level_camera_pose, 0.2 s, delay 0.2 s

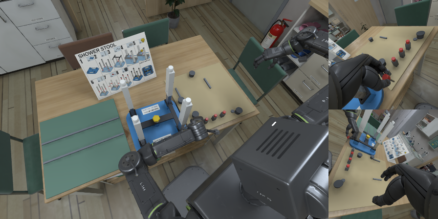R 511 641 590, 0 100 0, -99 0 15, 52, tips 12 7 104, 20 72 106, 5 72 105, -9 34 56, -18 32 50. L 207 819 327, 25 96 -8, -1 -8 -100, 11, tips 13 -26 104, 20 -49 105, 5 -50 105, -8 -33 51, -18 -33 46. Base. Camera 1683, 2 88 47, 100 -2 0
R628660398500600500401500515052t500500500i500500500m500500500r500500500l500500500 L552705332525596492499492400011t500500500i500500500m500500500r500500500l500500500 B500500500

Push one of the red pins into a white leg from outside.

R628660398501600500401501515052m500499500l501500500 L542702305550583473487476404000t502487496i499506498m500506498r500500498l500499498
